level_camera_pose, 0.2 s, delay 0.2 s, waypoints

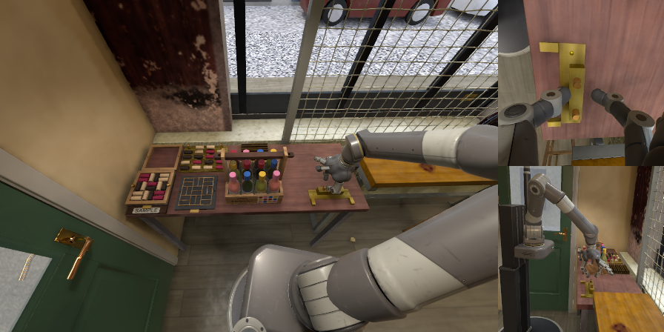R 361 711 436, 0 100 9, -3 -10 99, 29, tips 0 -27 176, 30 125 157, 0 25 178, -30 124 157. Base. Camera 1663, 0 80 60, 100 0 0
R590678359500600509497490599029t500500500i500500500m500500500r500500500 B500500500

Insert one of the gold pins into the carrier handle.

R590679359500600510497490599029r500500501
